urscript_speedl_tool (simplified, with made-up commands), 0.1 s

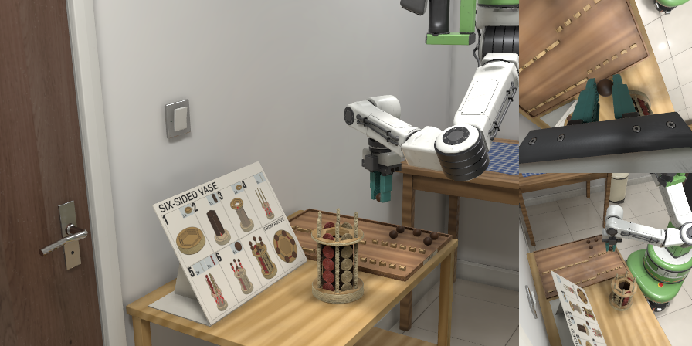R 295 582 1743, 0 100 0, 57 0 -82, 23. Base. Camera 774, -1 28 96, 100 3 0

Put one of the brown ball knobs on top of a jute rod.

speedl(in_tool([-0.175, 0.035, -0.114, 0.04, 0.04, -0.71]), a=5)
rq_move(199)
set_base([0.000, 0.000, 0.00])
